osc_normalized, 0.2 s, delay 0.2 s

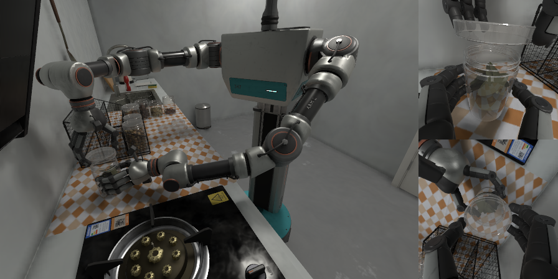R 703 -232 156, 0 0 -100, 100 -1 0, 81, tips 0 -49 145, 23 45 147, 0 49 147, -23 41 147. L 700 -225 64, 65 -74 -16, -75 -66 0, 75, tips 0 48 145, 23 -45 146, 0 -45 146, -23 -45 146. Base. Camera 873 390 463, -66 -59 -46, -65 76 -4

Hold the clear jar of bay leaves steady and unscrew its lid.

[0.000, 0.000, 0.000, 0.000, 0.000, 0.000, -0.04, 0.000, 0.000, 0.000, 0.000, 0.000, 0.000, 0.000, 0.000, 0.000, 0.000, 0.000, 0.000, 0.000, 0.000, 0.000, 0.000, 0.000, 0.000, 0.05, 0.000, 0.000, 0.000, 0.000, 0.000, 0.000, 0.000, 0.000, 0.000, 0.000, 0.000, 0.000, 0.000, 0.000, 0.000]
